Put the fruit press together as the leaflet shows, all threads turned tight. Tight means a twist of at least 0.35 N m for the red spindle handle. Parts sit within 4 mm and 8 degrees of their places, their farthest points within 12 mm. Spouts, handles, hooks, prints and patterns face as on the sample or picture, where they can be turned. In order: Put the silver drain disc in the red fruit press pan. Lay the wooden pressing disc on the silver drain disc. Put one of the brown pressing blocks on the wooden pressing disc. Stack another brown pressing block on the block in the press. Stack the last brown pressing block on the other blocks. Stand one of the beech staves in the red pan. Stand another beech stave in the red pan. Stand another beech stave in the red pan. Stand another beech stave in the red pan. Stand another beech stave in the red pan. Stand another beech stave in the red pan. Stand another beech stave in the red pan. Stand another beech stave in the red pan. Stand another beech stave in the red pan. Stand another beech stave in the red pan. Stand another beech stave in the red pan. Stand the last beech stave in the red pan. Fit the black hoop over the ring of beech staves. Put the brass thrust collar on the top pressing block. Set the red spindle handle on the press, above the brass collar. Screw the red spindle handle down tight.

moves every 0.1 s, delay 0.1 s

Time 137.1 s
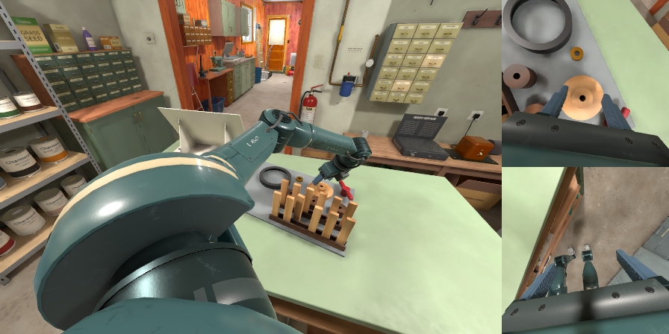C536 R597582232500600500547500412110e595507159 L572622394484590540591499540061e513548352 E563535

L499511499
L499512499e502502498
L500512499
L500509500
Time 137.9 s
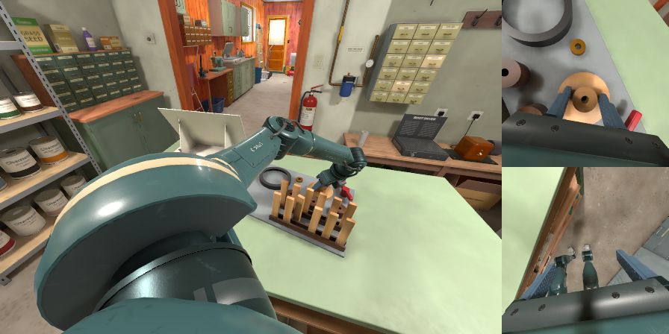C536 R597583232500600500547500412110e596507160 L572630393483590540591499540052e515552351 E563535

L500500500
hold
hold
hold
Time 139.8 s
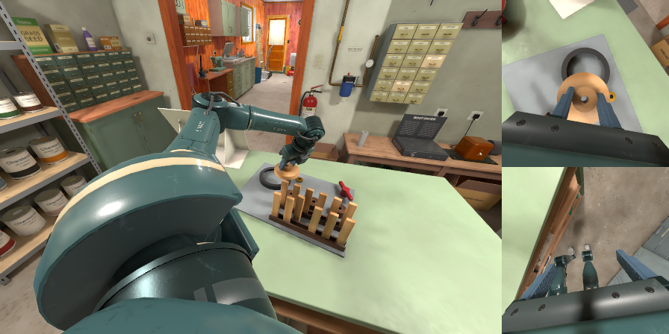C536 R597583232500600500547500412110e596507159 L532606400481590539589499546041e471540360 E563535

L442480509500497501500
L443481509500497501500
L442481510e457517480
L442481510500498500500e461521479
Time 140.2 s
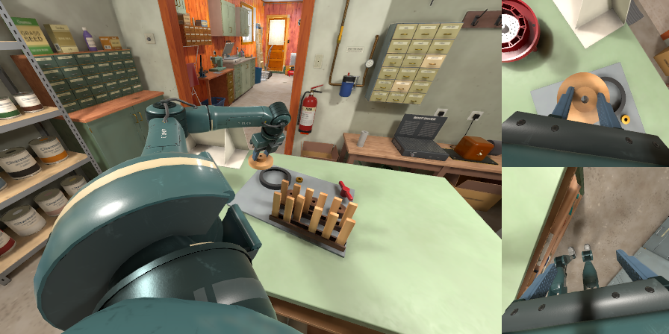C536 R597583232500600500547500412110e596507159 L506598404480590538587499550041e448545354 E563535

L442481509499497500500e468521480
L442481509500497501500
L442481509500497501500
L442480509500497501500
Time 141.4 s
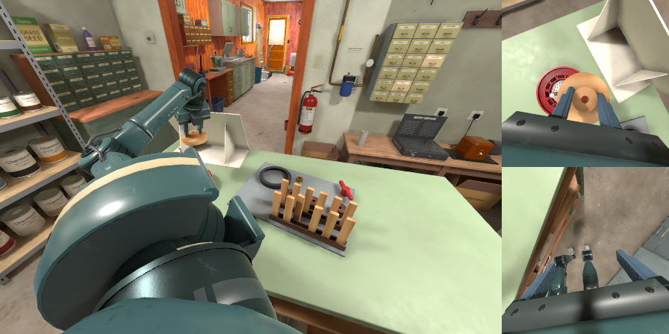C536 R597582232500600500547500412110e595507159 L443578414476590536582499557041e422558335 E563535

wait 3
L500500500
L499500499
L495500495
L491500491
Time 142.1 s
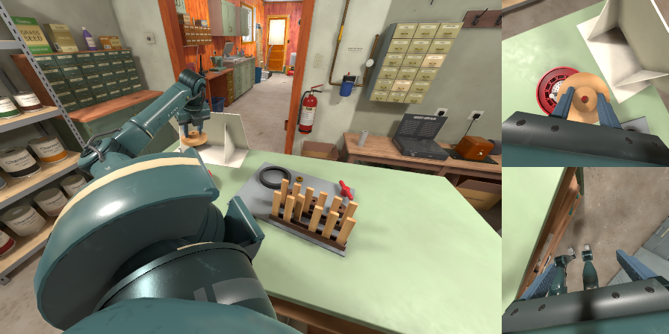C536 R597582232500600500547500412110e595507159 L443579414476590536582499557041e422558334 E563535

L485500485e486498484
L481500481e482497478
L479500480e482495477
L482500482e484494478
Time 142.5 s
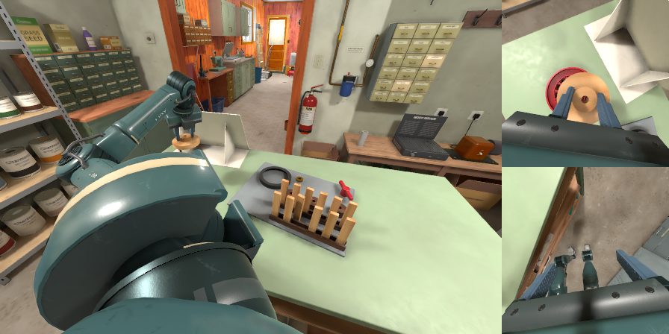C536 R597582232500600500547500412110e595507159 L436579407476590536582499557041e417558328 E563535

L488502488e488493483
L494504494e494493492
L498504499
L500505500
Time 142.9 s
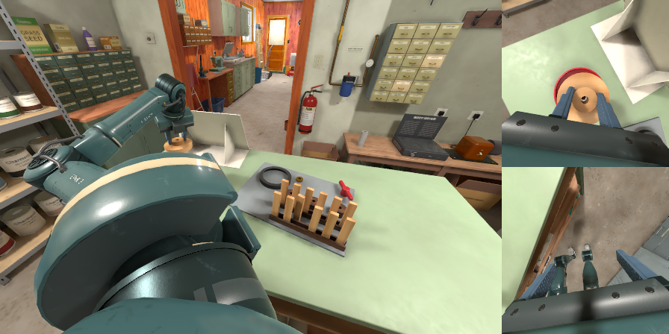C536 R597583232500600500547500412110e595507159 L431580403476590536582499557041e411555320 E563535

L500505500
L500505500
L501504500
L501503500
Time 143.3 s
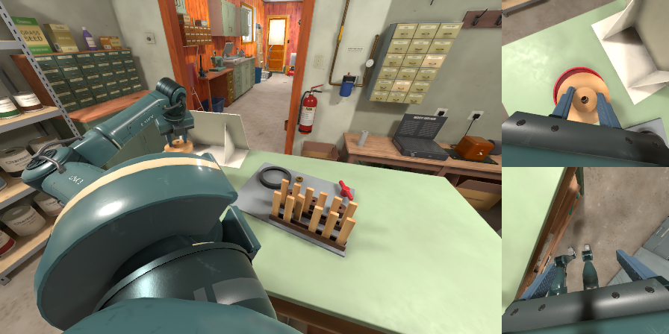C536 R597582232500600500547500412110e595507159 L431583403476590536582499557041e411556320 E563535

hold
hold
hold
L500504499
L500510499
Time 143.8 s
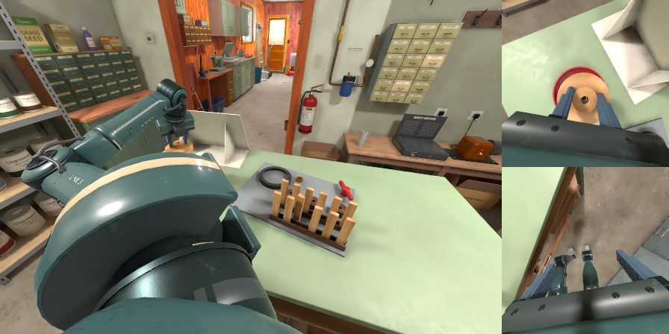C536 R597582232500600500547500412110e595507159 L432583403476590536582499557041e411556320 E563535

L500519500
L500526500e499509495
L500530500
L501531500
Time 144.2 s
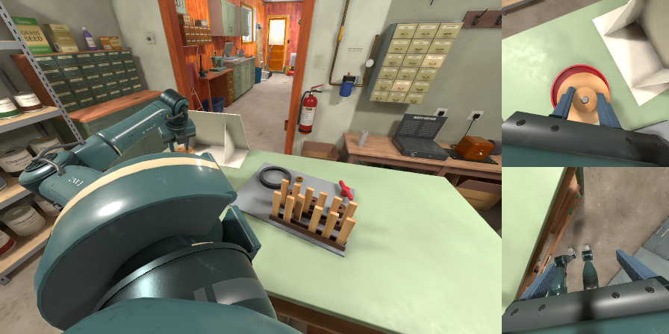C536 R597582232500600500547500412110e595507159 L432591403476590535582499557041e410558318 E563535

L500531499
L500531499
L501531499e501509498
L501529500e502510499
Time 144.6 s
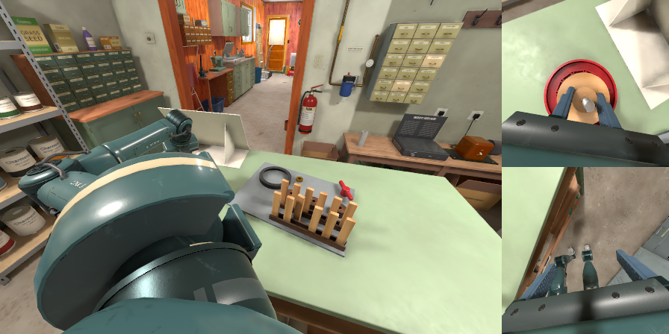C536 R597583232500600500547500412110e595507159 L432606403476590536582499558041e410560316 E563535

L501523499
L501517499
L501510499
L501504499
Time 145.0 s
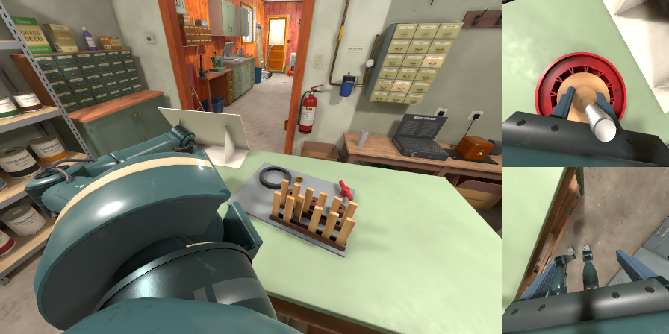C536 R597583232500600500547500412110e595507159 L432617403476590536582499558041e411563316 E563535

L501501499
hold
hold
L500500500500500500500
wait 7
L500500500500500500516
hold
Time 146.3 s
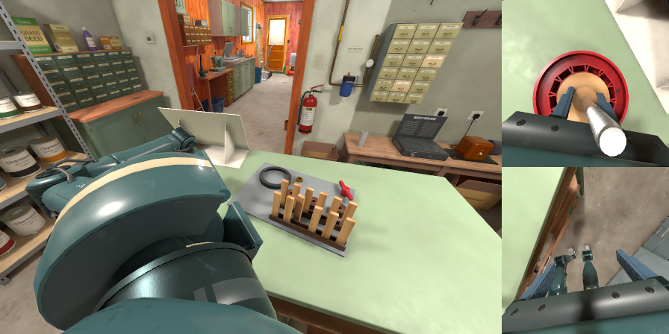C536 R597583232500600500547500412110e595507159 L432618403476590536582499557041e411563316 E563535

hold
hold
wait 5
L501500500
hold
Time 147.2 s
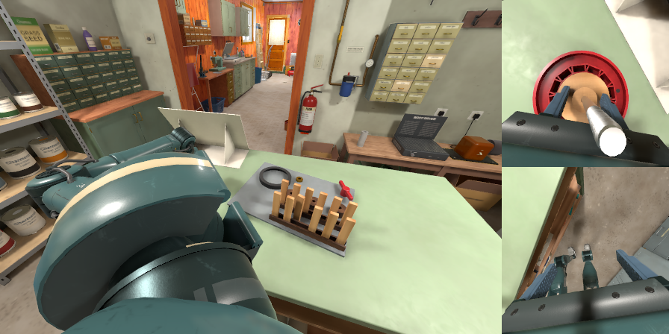C536 R597583232500600500547500412110e595507159 L432618403476590536582499557057e411563316 E563535

hold
L500499500
L503495496
L506490492
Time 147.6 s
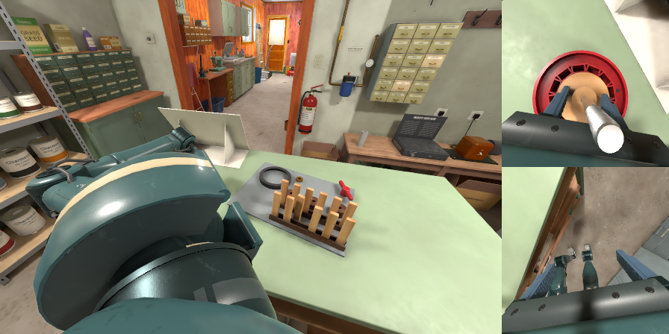C536 R597583232500600500547500412110e595507159 L432617402476590536582499557057e411563316 E563535

L513484488500505500500
L521481486500512500500
L530487489500523500500e496498492
L538495493500533499511e497500493
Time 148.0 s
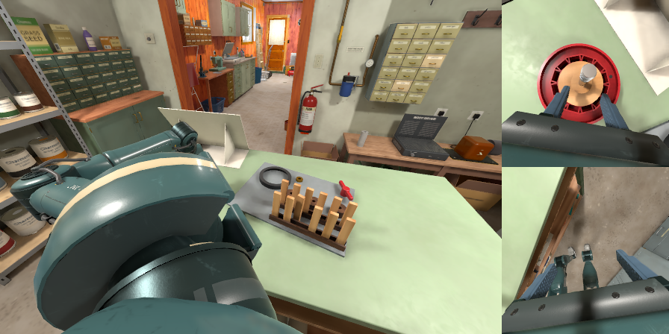C536 R597583232500600500547500412110e595507159 L439610397480590539589499546057e409561313 E563535

L542500496499540499500e498499496
L544502496500544500500e500497501
L545503496500545500500e501497504
L545503495500545500500e503499508
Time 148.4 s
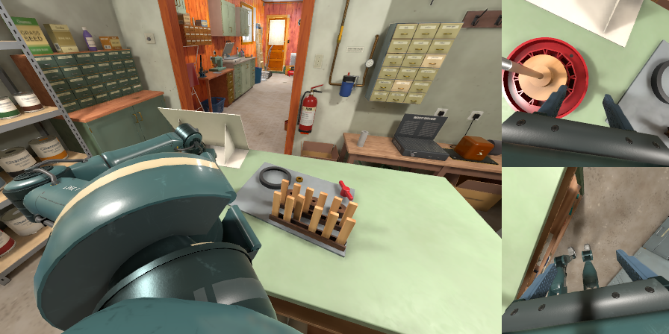C536 R597583232500600500547500412110e595507159 L458610395507590543599499485068e408560312 E563535

L545502494500544499500e506497514
L544502493500545499500e508496518
L543502493500545500500e512498523
L543502492500545500500e516500527
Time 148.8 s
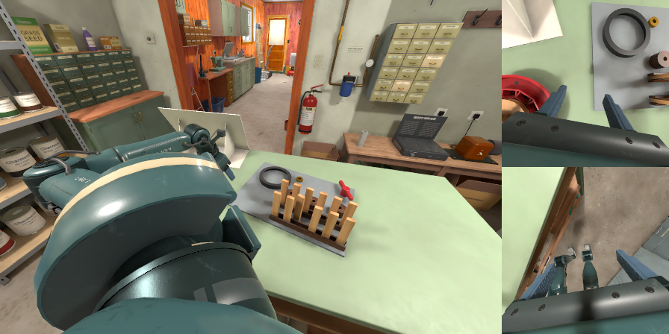C536 R597583232500600500547500412110e595507159 L478611392533590529567499426068e411559318 E563535

L542503491500545500500e520499530
L541503491500545499500e524496533
L540502491500545499500e529494535
L539502491501544500500e534488537
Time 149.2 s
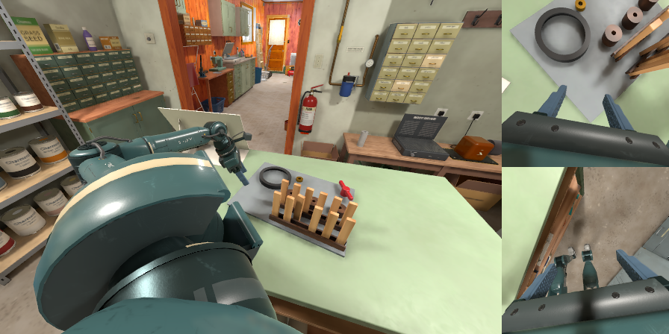C536 R597582232500600500547500412110e595507159 L497612389544590502505499400068e419558331 E563535

L539502492501545500500e540482538
L537502492500545500500e546477537
L536501493500545499500e553473534
L536503492500545500500e559476529
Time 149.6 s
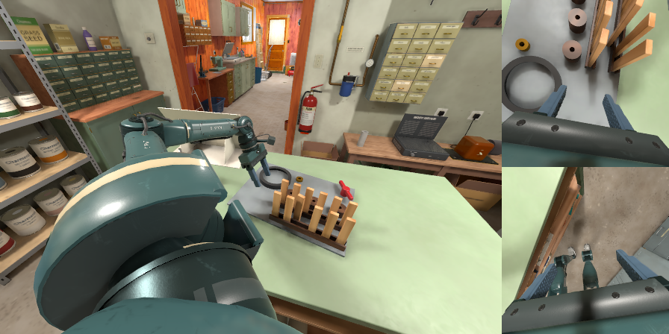C536 R597582232500600500547500412110e595507159 L514613385535590474440500420068e437550348 E563535

L536502493500544500500e563484524
L536502494500544499500
L535503495500543499500
L532504496501541500500
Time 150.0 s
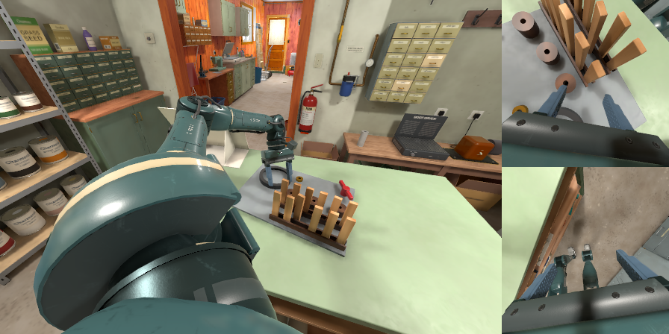C536 R597582232500600500547500412110e595507159 L530614382511590457403501475068e465542359 E563535

L525510496501532500500
L518515498500522499500
L508515500500512499500
L502512500
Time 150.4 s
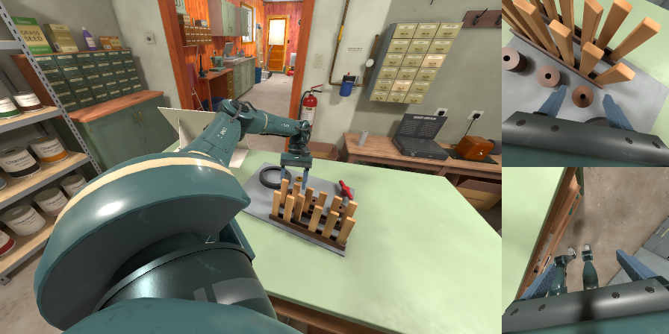C536 R597582232500600500547500412110e595507159 L540619380493590457402501519068e488544359 E563535

L500506500
L500502500
hold
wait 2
L500502500500500500489
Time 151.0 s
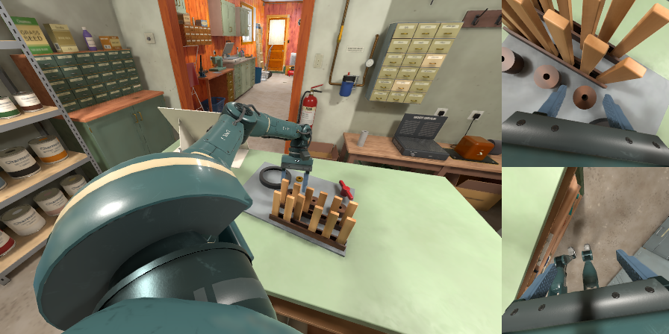C536 R597582232500600500547500412110e595507159 L540622380492590457402501520068e490546359 E563535

L499504500
L499508500
L499511500
L500513500
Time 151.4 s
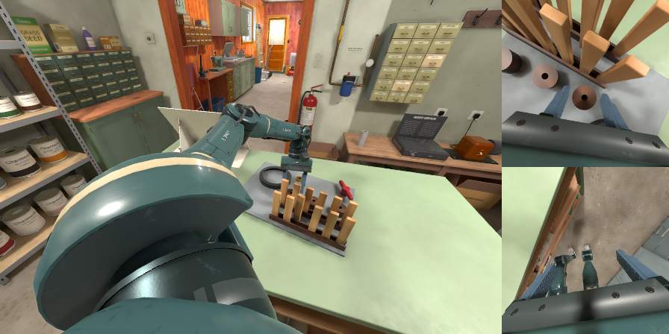C536 R597582232500600500547500412110e595507159 L540624380492590457402501520057e490547359 E563535

L500512500
L500509499
L500505500
hold
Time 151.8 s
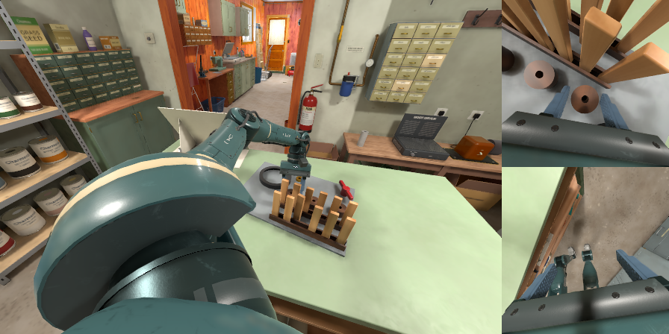C536 R597582232500600500547500412110e595507159 L540629380492590457402501520057e492549359 E563535

hold
L500500500500500500477
hold
hold
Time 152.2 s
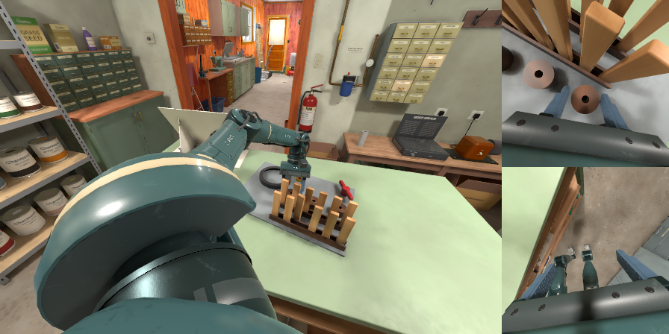C536 R597582232500600500547500412110e595507159 L540629380492590457402501520053e492550359 E563535

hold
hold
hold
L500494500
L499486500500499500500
